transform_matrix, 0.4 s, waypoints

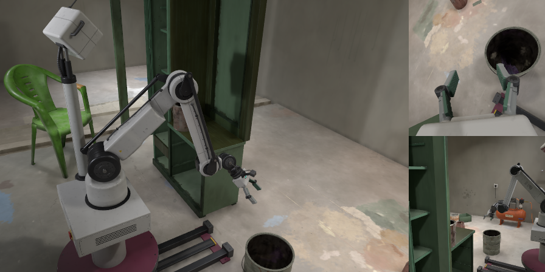R 703 -228 511, 52 -41 -75, -78 -58 -23, 79. Camera -229 -1144 1521, 48 74 -47, 85 -53 4
matrix: 0.337 -0.782 0.524 0.703 -0.709 -0.577 -0.406 -0.228 0.620 -0.235 -0.749 0.511; gripper: 0.079

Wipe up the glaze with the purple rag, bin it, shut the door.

matrix: 0.261 -0.770 0.582 0.716 -0.761 -0.535 -0.367 -0.128 0.594 -0.347 -0.726 0.577; gripper: 0.066
